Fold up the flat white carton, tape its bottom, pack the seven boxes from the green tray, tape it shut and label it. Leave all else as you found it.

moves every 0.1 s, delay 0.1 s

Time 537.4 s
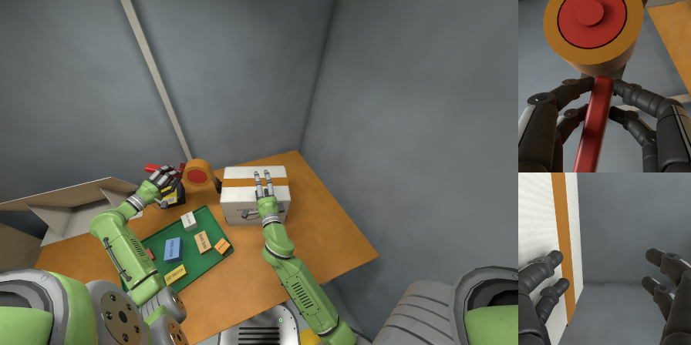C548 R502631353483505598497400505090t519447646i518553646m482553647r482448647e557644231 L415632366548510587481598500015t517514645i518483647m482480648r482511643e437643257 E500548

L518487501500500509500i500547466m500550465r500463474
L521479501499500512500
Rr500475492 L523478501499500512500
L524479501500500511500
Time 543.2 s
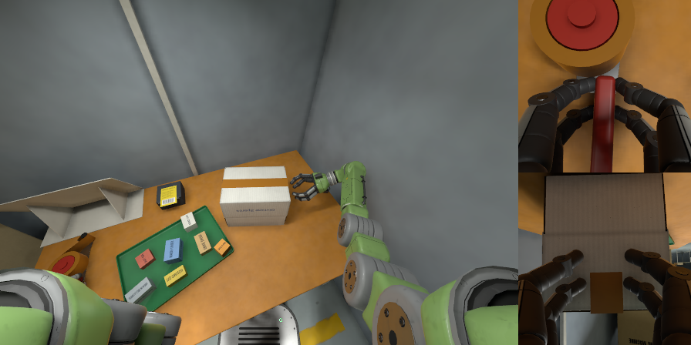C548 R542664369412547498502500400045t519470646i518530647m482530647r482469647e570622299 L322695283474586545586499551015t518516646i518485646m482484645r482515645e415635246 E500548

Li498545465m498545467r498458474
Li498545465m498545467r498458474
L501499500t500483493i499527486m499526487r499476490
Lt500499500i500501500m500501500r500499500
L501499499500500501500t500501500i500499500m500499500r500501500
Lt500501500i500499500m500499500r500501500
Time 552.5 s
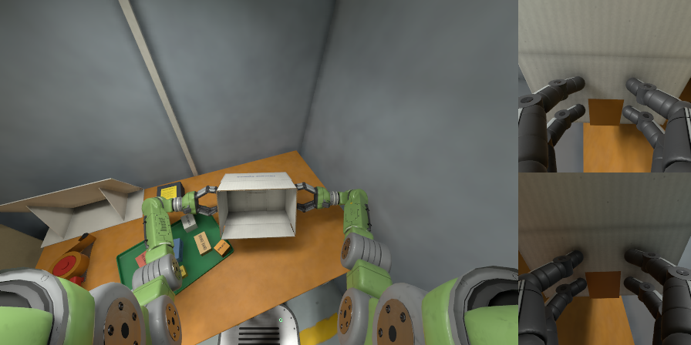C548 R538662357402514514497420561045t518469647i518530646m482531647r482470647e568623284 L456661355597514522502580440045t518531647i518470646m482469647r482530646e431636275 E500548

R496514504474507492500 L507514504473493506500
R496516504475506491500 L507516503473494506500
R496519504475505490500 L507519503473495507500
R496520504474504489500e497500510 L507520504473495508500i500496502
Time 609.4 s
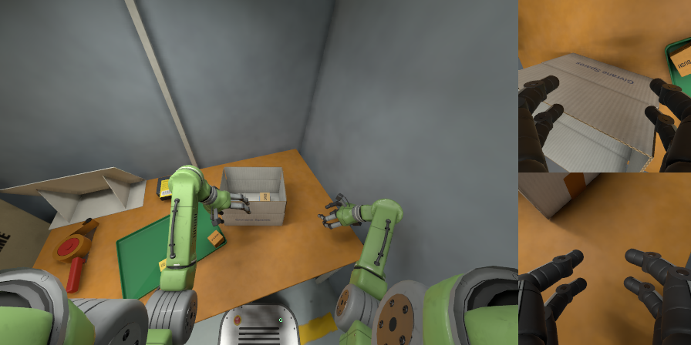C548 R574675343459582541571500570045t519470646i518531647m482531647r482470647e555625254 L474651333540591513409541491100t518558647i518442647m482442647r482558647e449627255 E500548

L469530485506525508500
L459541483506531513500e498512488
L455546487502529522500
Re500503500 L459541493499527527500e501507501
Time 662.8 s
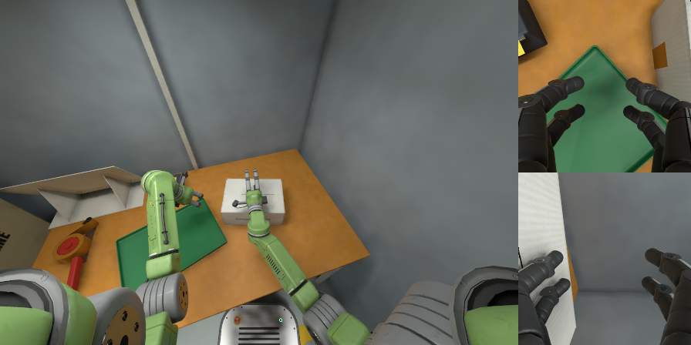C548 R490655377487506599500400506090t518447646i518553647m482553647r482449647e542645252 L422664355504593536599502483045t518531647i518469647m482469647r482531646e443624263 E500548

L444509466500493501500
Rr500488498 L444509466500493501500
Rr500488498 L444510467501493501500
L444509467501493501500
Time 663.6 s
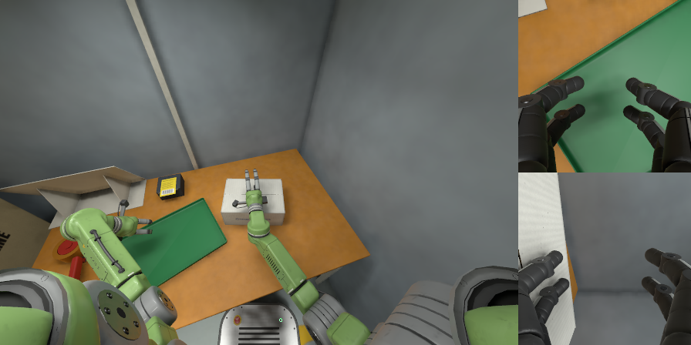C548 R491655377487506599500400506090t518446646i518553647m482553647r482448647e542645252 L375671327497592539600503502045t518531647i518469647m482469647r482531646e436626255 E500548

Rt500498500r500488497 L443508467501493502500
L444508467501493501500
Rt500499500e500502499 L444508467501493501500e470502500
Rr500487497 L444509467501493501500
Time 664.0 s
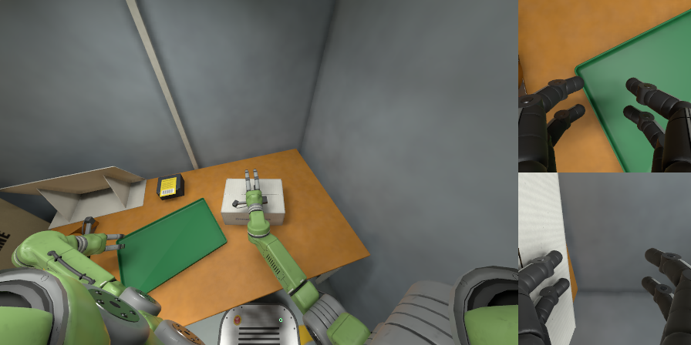C548 R491655377487506599500400506091t518446647i518553647m482553647r482448647e542645252 L351675313493591541599503512045t518531647i518469647m482469647r482531646e427626255 E500548

L444509467501493501500
L444508467502492501500
Rt500500499r500486497 L446507468503489501500
L455506474506481501500
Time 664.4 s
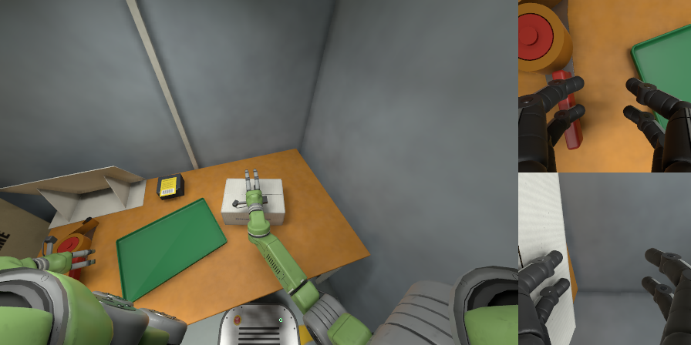C548 R491655377487506599500400506091t518446647i518553647m482553647r482448647e542645252 L328678299488590543597502522045t518531647i518469647m482469647r482531646e412625254 E500548

L468504481508476501500
Rr500486497 L484502490506482501500
hold
Rr500485497 L500500501
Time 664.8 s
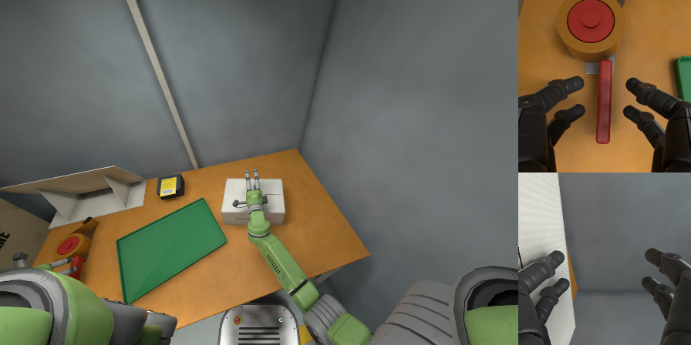C548 R491655377487506599500400506089t518448646i518553647m482553647r482448647e542645252 L316680292477586546589499546045t518531647i518469647m482469647r482531646e407624251 E500548

Rt500497500 L500500502
L500502503
L498512507499501500500
L495523511499502500500
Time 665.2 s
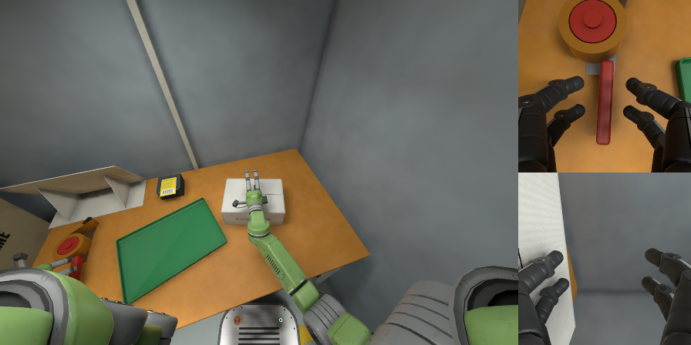C548 R491655377487506599500400506090t518447647i518553647m482553647r482448647e542645252 L316680293476585546589500546045t518531647i518469647m482469647r482531646e407625251 E500548

L494529514500502500500
Rr500485496 L494528514
L495523513
L496517510
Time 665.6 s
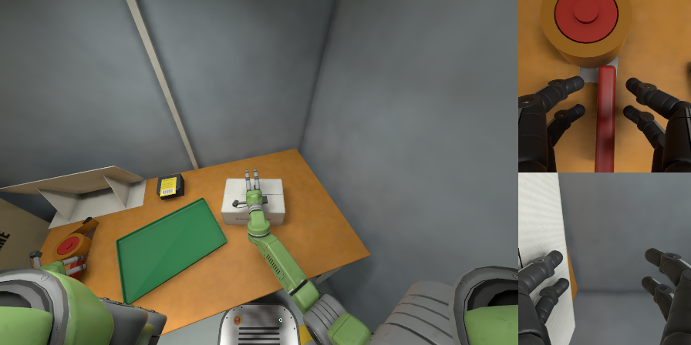C548 R491655377487506599500400506090t518446647i518553647m482553647r482448647e542645252 L313692298478586547590499544045t518531647i518469647m482469647r482531646e402625253 E500548

L498509506
hold
L501500501
Rt500499500
Rr500484496
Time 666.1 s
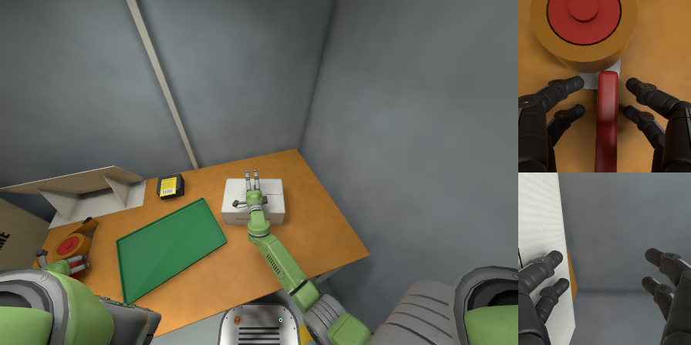C548 R491655377487506599500400506090t518446647i518553647m482553647r482448647e542645252 L312695300477586546590500544045t518531647i518469647m482469647r482531646e400625255 E500548

hold
Rt499500500 L501500502
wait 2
Rr500483496
Rt501500500
hold
Lt500495500i500505500m500505500r500495500
Rt500500499
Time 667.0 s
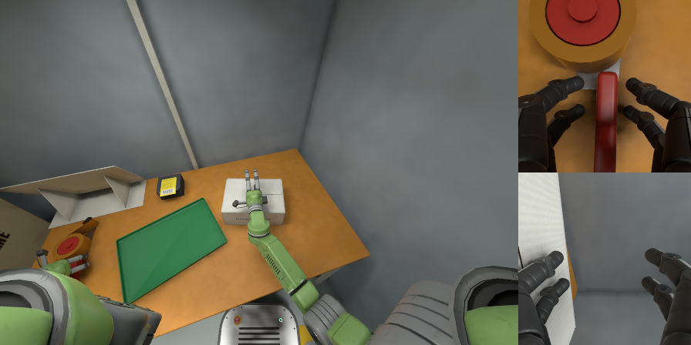C548 R491655377487506599500400506090t518447647i518553647m482553647r482448647e542645252 L312695300477586546590500544045t518531647i518469647m482469647r482531646e400625255 E500548

Rr500482496 Lt500495500i500505500m500505500r500495500
Rt500499499 Lt500495500i500505500m500505500r500495500
Lt500495500i500505500m500505500r500495500
Lt500495500i500505500m500505500r500495500
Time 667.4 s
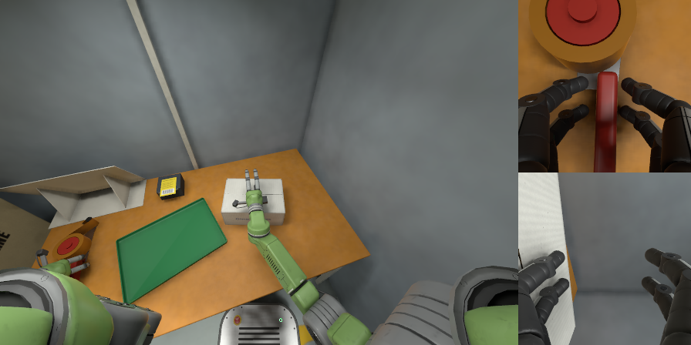C548 R491655377487506599500400506088t518449646i518553647m482553647r482448647e542645252 L312695300477586546590500544034t518525647i518475647m482474647r482526646e400625255 E500548

Rt500497500 Lt500495500i500505500m500505500r500495500
Lt500495500i500505500m500505500r500495500
Lt500501500i500505500m500505500r500495500
Lt500501500i500505500m500505500r500495500
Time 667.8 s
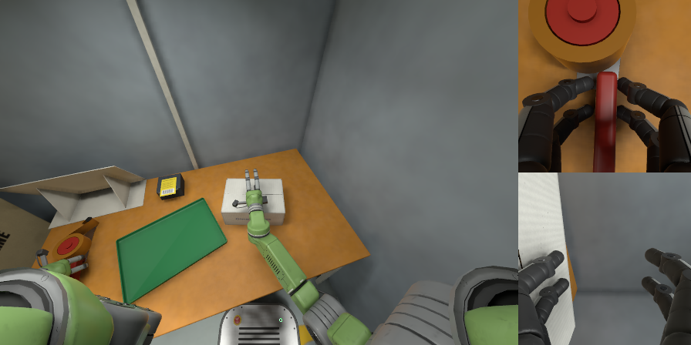C548 R491655377487506599500400506089t518447647i518553647m482553647r482447647e542645252 L312695300477586546590500544023t518519647i518481647m482480647r482520646e400625255 E500548

Lt500502500i500506500m500501500r500495500
Lt500494498i500509497m500509497r500492497
Lt500480492i500527487m500527487r500473487
Lt500469484i500541472m500542473r500458473
L501488501t500467481i500545467m500545468r500455468
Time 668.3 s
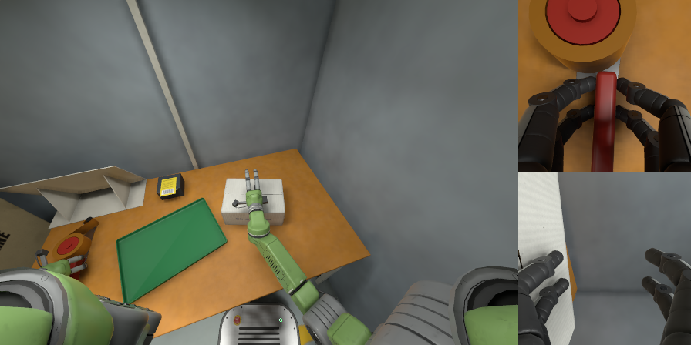C548 R491655377487505599500400505090t518447647i518553647m482553647r482447647e542645252 L312695300477586546590500544017t518518646i518485647m482484646r482517646e400625255 E500548

L501466501
L506452507500507503500
L518451516501519507500r500456470
Rr500482495 L532459525502527509500
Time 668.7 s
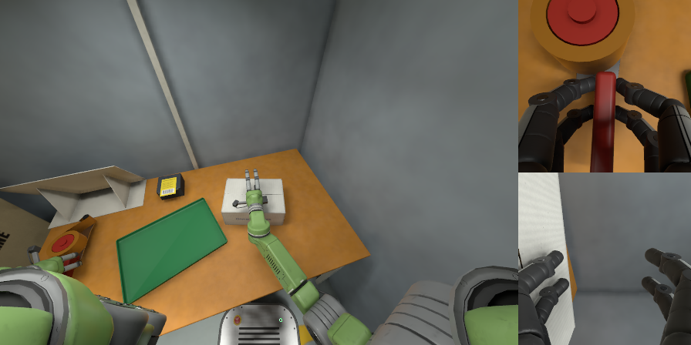C548 R491655377487506599499400506090t518447647i518553647m482553647r482447647e543645252 L313685301478586547591501542015t518516645i518485646m482485646r482515645e402623255 E500548

L542463534503528509500
L548468539504526509500
L551470541504524509500
L551471541504522509500
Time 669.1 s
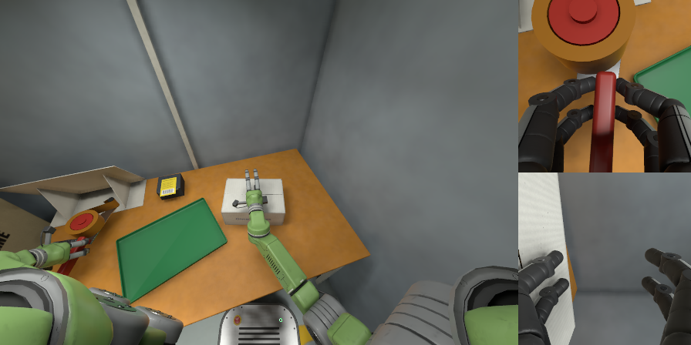C548 R491655377487506599500400506090t518447647i518553647m482553647r482447647e542645252 L330670313487583555599512506015t518516645i518485646m482485646r482515645e411624256 E500548

L551471541505522509500
L551472541506523509500
L552472542506523510500
L551472542507523511500
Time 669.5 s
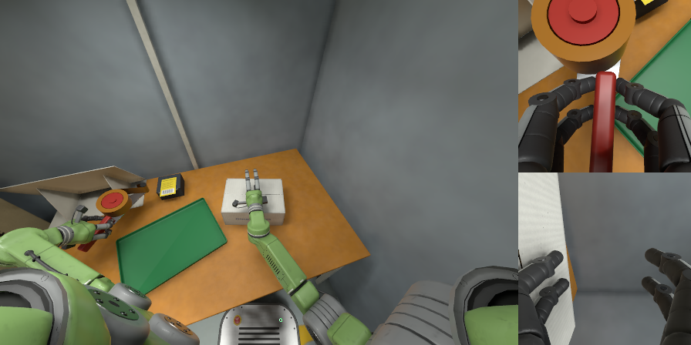C548 R491655377487506599500400506090t518447647i518553647m482553647r482448647e542645252 L348661327493579561595523480015t518516645i518485646m482485646r482515645e422625257 E500548

L552471542508523511500
L551471541508523512500
L552472541509523512500
L552472541509522512500r500457471
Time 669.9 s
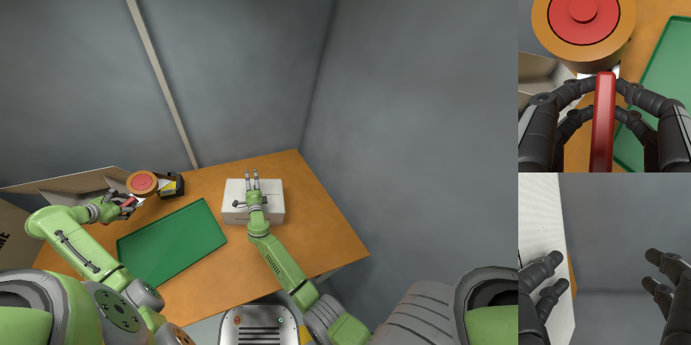C548 R491655377487506599500400506090t518447647i518553647m482553647r482448647e542645252 L372648346503573568576542451015t518516645i518485646m482485646r482515645e429625259 E500548

L552472541510522513500
L551471541511522514500
Rt500499499 L551472540511521513500
L552471541512521514500
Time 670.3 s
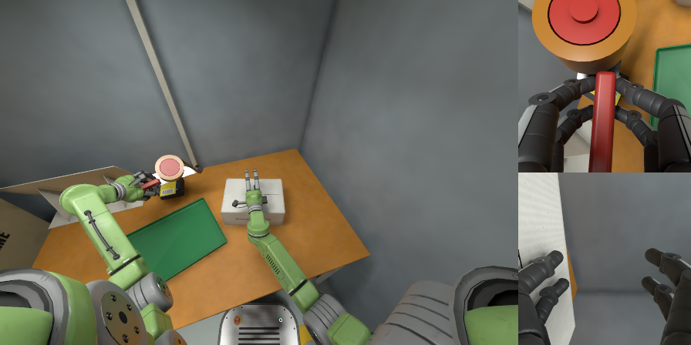C548 R491655377487506599500400506090t518447647i518553647m482553647r482448647e542645252 L393638362512566574549561438015t518516645i518485646m482485646r482515645e433626262 E500548

L552472541512520514500
L551473540513521515500
L549473539515522517500
L543476534517523519500
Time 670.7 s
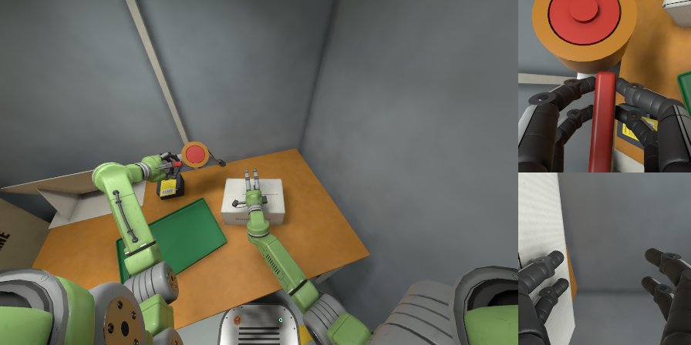C548 R491655377487506599500400506089t518448646i518553647m482553647r482447647e542645252 L415627379521558579515578439015t518516645i518485646m482484646r482515645e435625269 E500548

Rt500498500 L533481526519523521500
Rr500482496 L520488516520523521500
L509494508521521521500
L502498502517516517500
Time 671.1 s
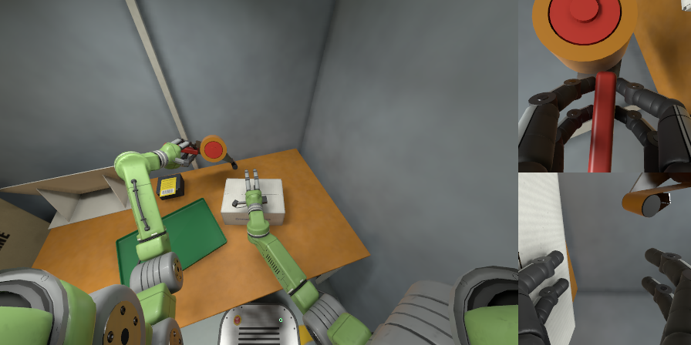C548 R490655377487506599500400506090t518447646i518553647m482553647r482447647e541645252 L429619389532546583473588462015t518516645i518485646m482484646r482515645e435626275 E500548

L500499500509508508500
hold
L500499501501500498500
hold
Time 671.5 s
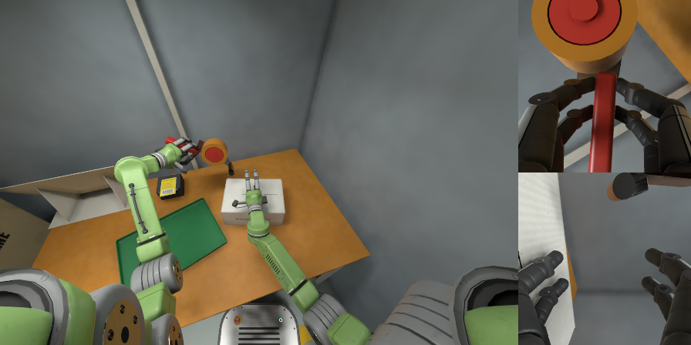C548 R491655377487506599500400506090t518447646i518553647m482553647r482447647e542645252 L430619390538538584454587481015t518516645i518486646m482484646r482515645e435629275 E500548

hold
L500500500509507508500
L505500500516513517500
Rt500499500 L527497501513510519500
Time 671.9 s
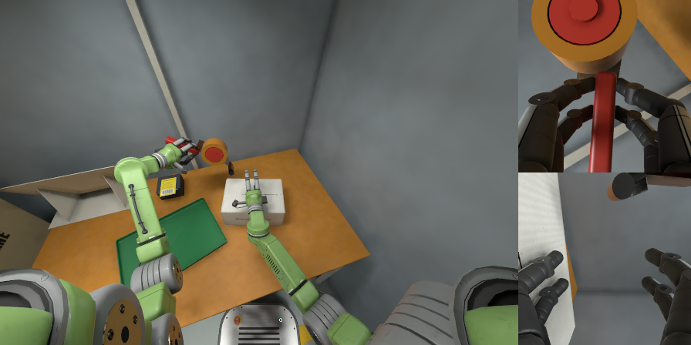C548 R490655377487506599500400506090t518447646i518553647m482553647r482447647e542645252 L430619390539536585451586487015t518516645i518486646m482484646r482515645e434629274 E500548

L552493503505504517500
Rr500483496 L567492503501501516500
L570492503500500516500
L569493503500500516500
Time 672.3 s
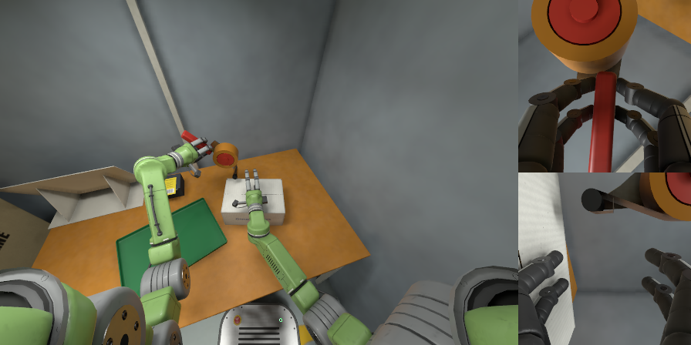C548 R491655377487506599499400506090t518447647i518553647m482553647r482447647e542645252 L447617391538537585429570502015t518516645i518486646m482484646r482515645e441631273 E500548

L567493502500500516500r500457472
L566494501500500516500
L567495500500501516500
L567497498500501515500
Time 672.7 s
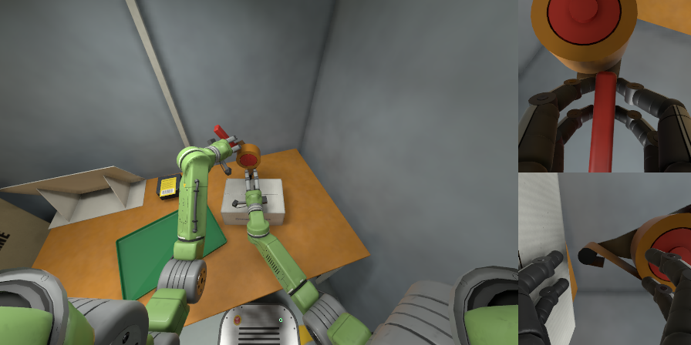C548 R490655377487506599500400506090t518447647i518553647m482553647r482447647e541645252 L471615391529544585415553501015t518516645i518486646m482484646r482515645e452630274 E500548

L567497497500500515500
L567498496500500516500
L567498496500500516500
Rt501500500 L566499495500501515500
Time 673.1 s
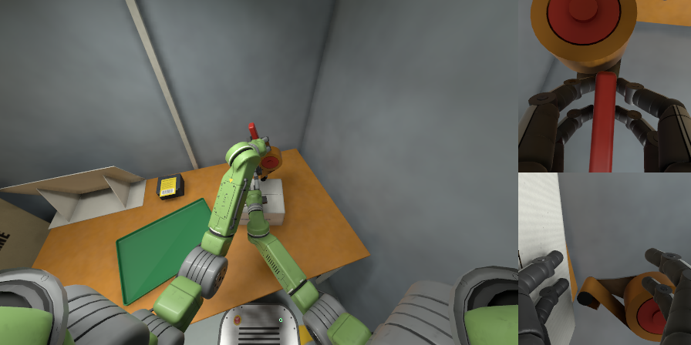C548 R490655377487506599500400506090t518447647i518553647m482553647r482447647e541645252 L503614390516550585404528502015t518516645i518485646m482484646r482515645e465626279 E500548

L566500493500501515500
L562503487501500514500
L558506480501500512500
Rt499500500 L553509474500501511500
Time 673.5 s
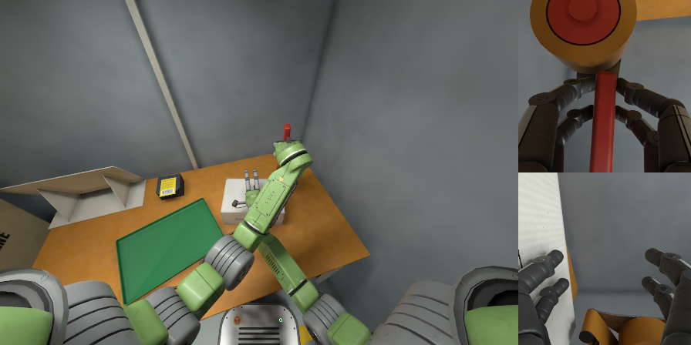C548 R490655377487506599500400506090t519447647i518553647m482553647r482448647e541645252 L530615386504551586400506502015t518516645i518485646m482485646r482515645e482619282 E500548

L549511471500501509500
L543518471500500509500
L537525473500500509500
Rt500499500 L523533479499501508500
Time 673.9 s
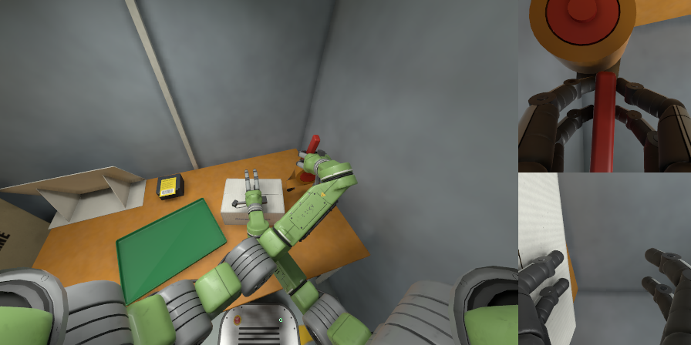C548 R490655377487506599500400506089t518447647i518553647m482553647r482448647e541645252 L548619376498551586400493502015t518516645i518485646m482485646r482515645e494615278 E500548

Rr500482495 L507538485499501506500
L492537492
L485531496500500501500
L487517500
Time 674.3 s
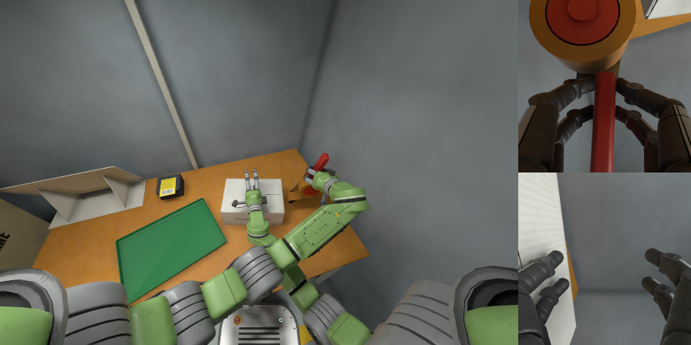C548 R490655377487506599501400506090t518447647i518553647m482553647r482448647e541645252 L555635368493551586402482502015t518516645i518485646m482485646r482515645e496618274 E500548

Rr500481496
hold
L499499500
Rr500481495 L499499500500500501500
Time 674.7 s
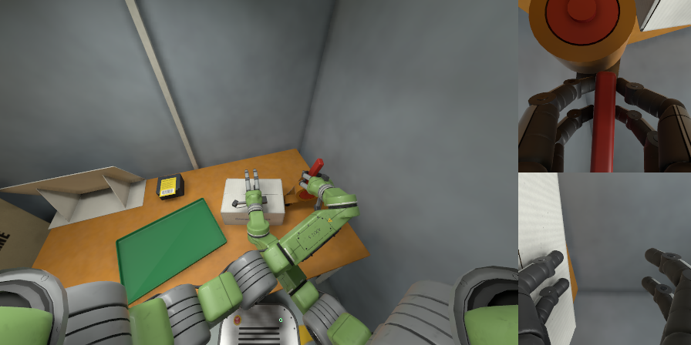C548 R490655377487506599501400506090t518447647i518553647m482553647r482447647e541645252 L553640368492551586402481502015t518516645i518485646m482485646r482515645e494621273 E500548

L498500500500500508500
Rt500499499 L498501500500500515500
L498501500500500518500
L497499500500500518500
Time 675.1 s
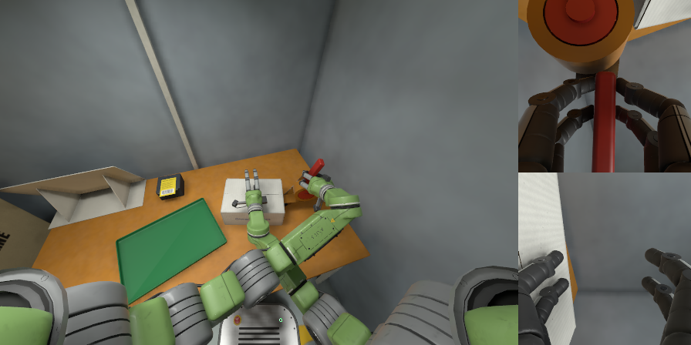C548 R490655377487506599500400506090t518447647i518553647m482553647r482447647e541645252 L552640368487549586404471502015t518516645i518485646m482485645r482516646e496620273 E500548

L495493500500500515500t500469481m500541472
L495484500500500511500i500544470m500539474r500453469
Rt500498500r500482495 L494478500m500537476r500452468
L494476501500500503500
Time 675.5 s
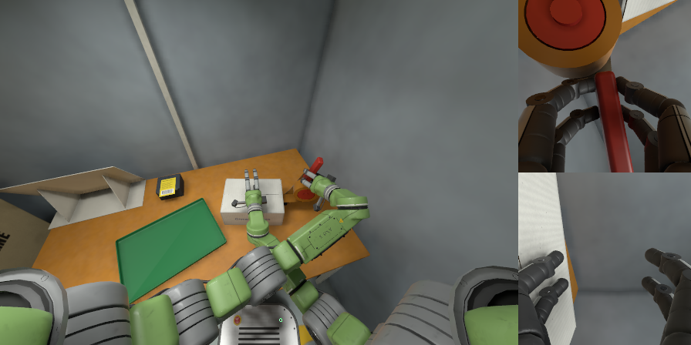C548 R490655377487506599501400506089t518447646i518553647m482553647r482447647e540645252 L552637367479546586410456502016t520516645i518484645m482489643r482520648e499617274 E500548

L492482501500500496500
L490488501500499489500
L488492501500499486500t499468480i500544471r500451465
L486490501500500484500
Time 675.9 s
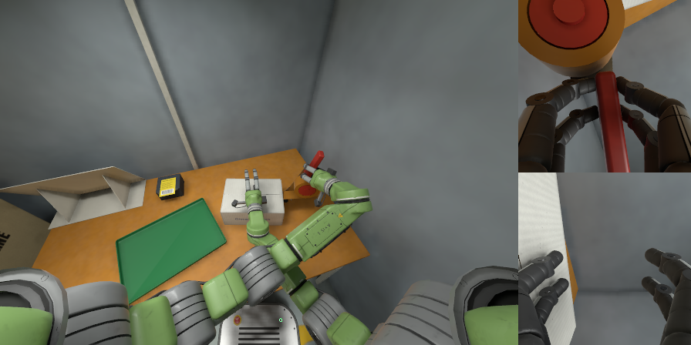C548 R490655377487506599501400506090t518447647i518553647m482553647r482447647e540645252 L550630367483548586406465502015t520516646i518485644m482488644r482519648e497617274 E500548

L482487500500500484500m500540474
L477484501500500484500m500541473r500454468
Rr500482495 L475485501500500484500t499469481i500545470m500542472
L473487501500500484500i500545469m500543470
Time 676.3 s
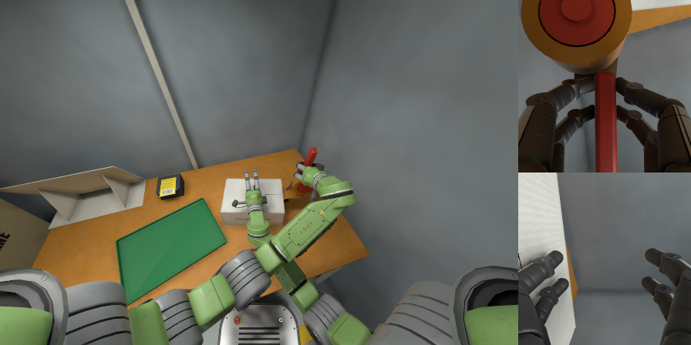C548 R490655377487506599500400506090t518447647i518553647m482553647r482447647e541645252 L545626367494551586401485502015t519515645i518485645m482485645r482516646e489621272 E500548

Rt500499500 L473491500500500485500
L472493501500500486500
L471495501500500487500
L472496501500500488500
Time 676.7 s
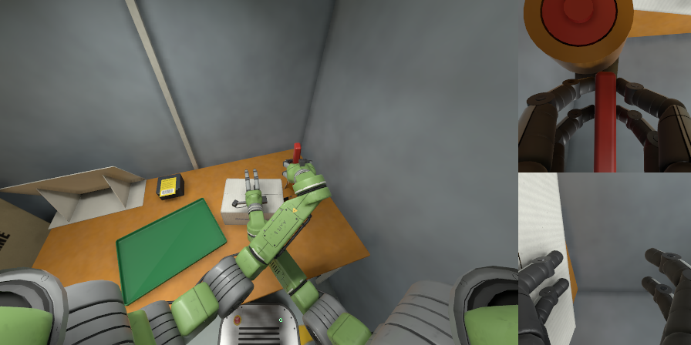C548 R490655377487506599500400506090t518446647i518553647m482553647r482447647e541645252 L534621368507551586400509502015t518516645i518485645m482485646r482516646e478626270 E500548

L472501500500499490500
L473504500500499491500
R501505499 L473506501499500493500
R502501499 L474506501499500495500i500544471m500542471
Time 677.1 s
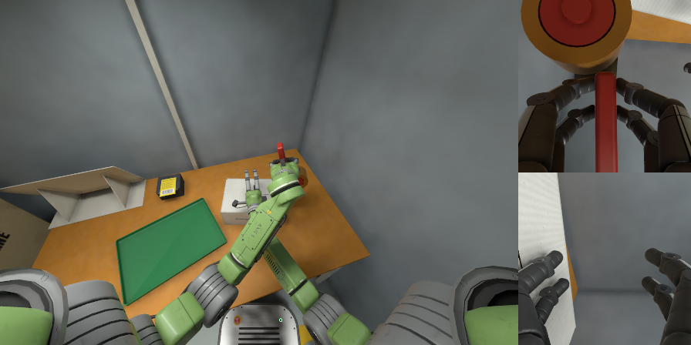C548 R490655377487506599500400506090t518446647i518553647m482553647r482448647e541645252 L523621368515549586403525502015t518516645i518485645m482486645r482517646e469630266 E500548

R502496498t500501500r500481496 L474506501500500496500
R503493494t500501500r500483496 L475505500500500497500
R507494478r500487497 L476504499500500499500m500540473
R512497462r500494498 L477504499
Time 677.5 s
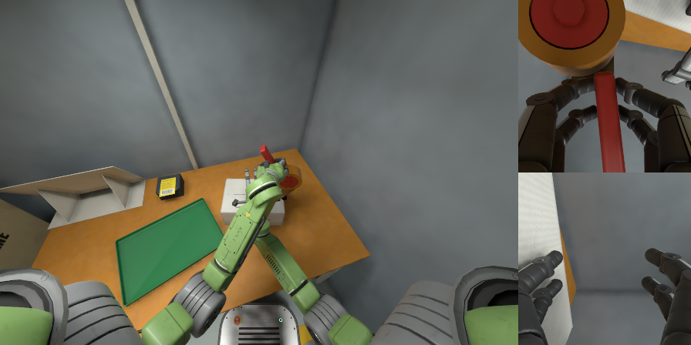C548 R491653376487505599501400505090t518447647i518553647m482553647r482437645e542645250 L513622368520548585406535502015t519515645i518484645m482487645r482518647e462632261 E500548

R514499454r500499500 L480506498500500502500r500453466
R515500455r500503501 L480506499500499501500
R512502465r500506501 L475507500500499501500
R508504477r500509502 L470508501499500501500
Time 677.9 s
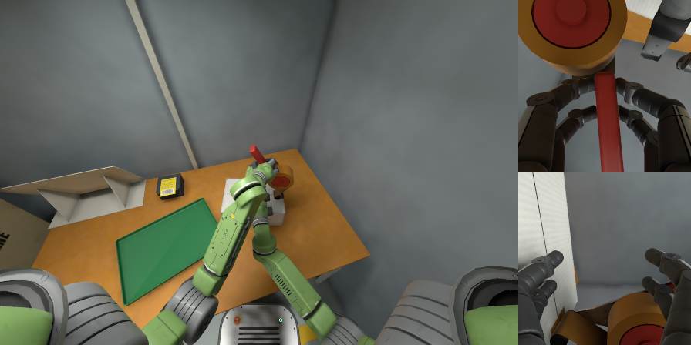C548 R496652360487505599500400506090t518447647i518553647m482553647r482434644e551645238 L505622368521547586408538502015t519515645i518485645m482487645r482518647e458633259 E500548

R503506487r500510502 L466507501499500501500
R501508494r500509501 L466507501500500501500
R500509498r500507501 L466507500
R500509499 L469507500500500502500
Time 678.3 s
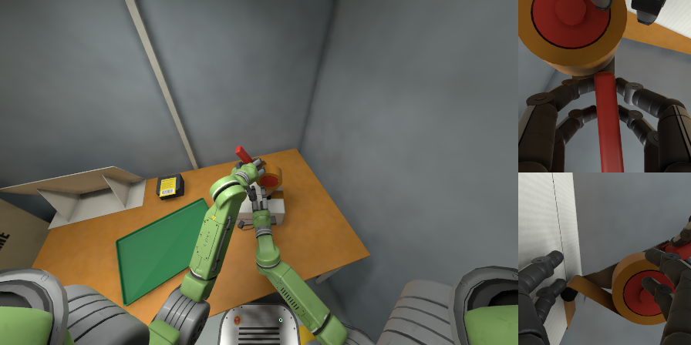C548 R498654354487505599501400505090t518447647i518553647m482553647r482446647e556645233 L492623368523547585409541502015t519515645i518484645m482487645r482518647e453634254 E500548

R500507500r500498500 L480507500
Rr500495500
Rr500492499 L499506501499500503500
Rt500498500r500491499 Li500544472m500540474
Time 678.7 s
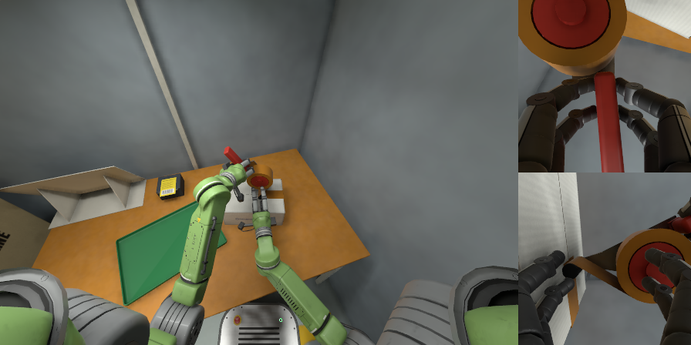C548 R498656354487505599500400505088t518449647i518553647m482553647r482454648e556645234 L484623369524546586409542502015t519515645i518484645m482487645r482518647e451635252 E500548

Rr500489499
Rt500497500r500488498 L497507501
Rr500487498 L484507501499500502500
Rt500498499r500486497 L469508501
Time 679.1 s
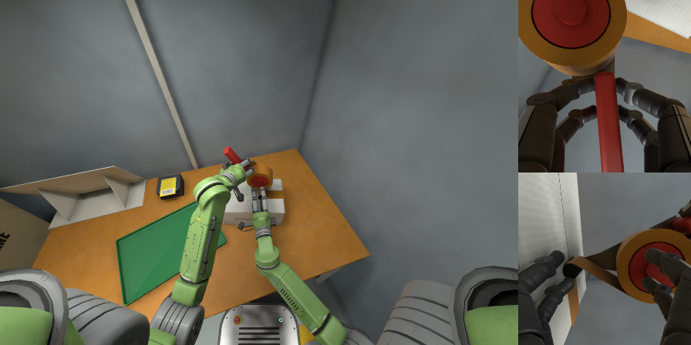C548 R498656354487505599500400506089t518448647i518553647m482553647r482454648e555645234 L483623369524546586410543502015t519515645i518484645m482487645r482518647e451635252 E500548

Rt500498499r500485497 L460509501499500500500
Rr500484497 L458510501499500499500
Rr500483497 L459511502499500499500
Rr500482496 L459511502499500499500
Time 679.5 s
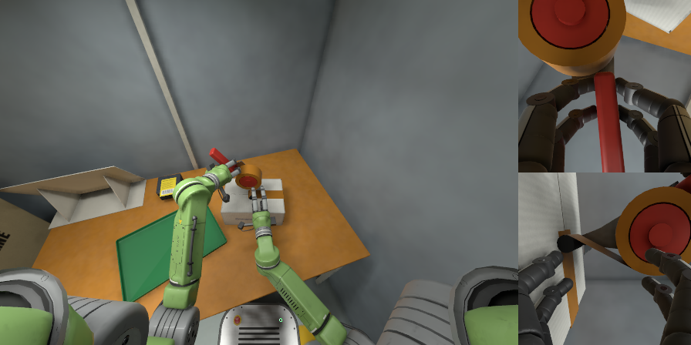C548 R498656354487505599500400505090t518447646i518553647m482553647r482452647e555645234 L469624369526545585412547502015t519515645i518484645m482487645r482518647e449635249 E500548

Rr500482496 L460511502499500498500
Rr500481496 L459512502500500498500i501544473m501539475r501452465
Rr500481496 L460514502500500497500
Rr500480495 L460516502499499496500
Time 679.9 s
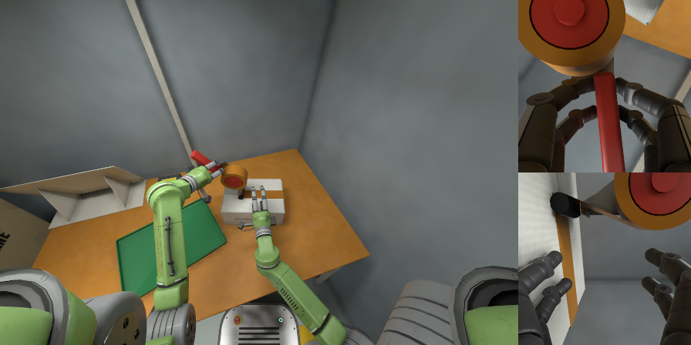C548 R498655354487505599500400505091t518446646i518553647m482553647r482451647e555645234 L453626369530543585415553503015t519515645i518484645m482487645r482518647e448636249 E500548

Rt501500500r500479495 L460517502499499495500
Rr500479495 L460517502499500495500
Rt500501500r500479495 L461517501499500495500
Rr500478495 L463517501499500495500
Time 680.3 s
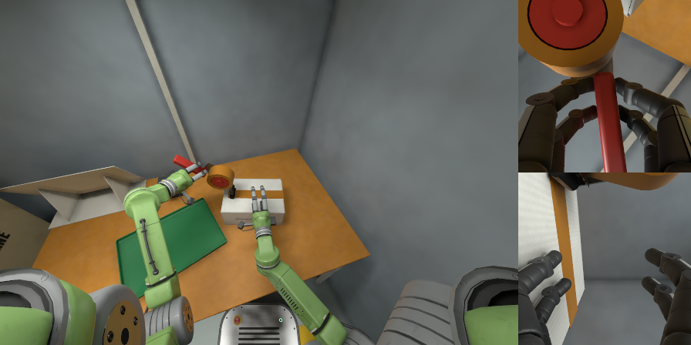C548 R498655354487505599500400505091t519446646i518553647m482553647r482450647e555645234 L439629369534539586422562502015t519515645i518484645m482487645r482518647e445636252 E500548

L469517502499500492500
Rr500477495 L475516502499500489500i501544473m501539476r501452464
Rr500477494 L482512501499500486500
Rr500477494 L486507501500500485500
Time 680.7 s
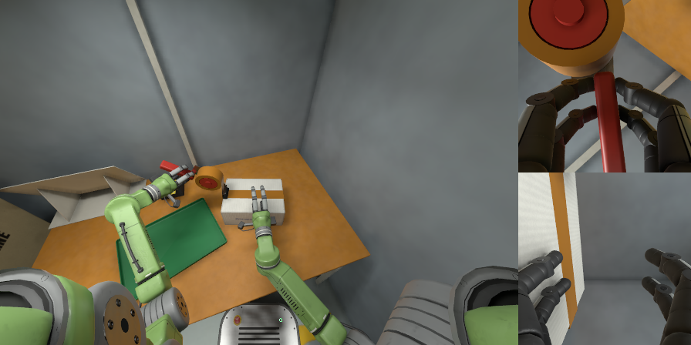C548 R498655354487505599500400505090t519446646i518553647m482553647r482450647e556645234 L424635370541533585435576501015t519515645i518484645m482487645r482518647e440636256 E500548

Rr500476494 L487505501500500485500i501544472m501540474r501452463
L486506501500500486500i501545471m501542472r501454464
L485511501500500488500i501545470m501545470r501456467
Rr500476493 L485514501500500491500t500472483i501547467m501547469r501459470
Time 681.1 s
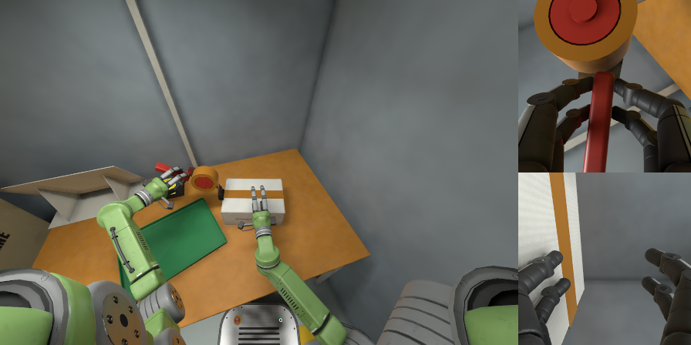C548 R498655354487505599500400505090t519447646i518553647m482553647r482449647e556645234 L418638370547524585454589501015t518514644i518483647m482482647r482513644e437637258 E500548

Rr500476493 L488519500500500494500
Rr500475493 L492522500500500495500
L496525500500499496500
Rr500475493 L499523500500499495500i501548466m501547468r501459471
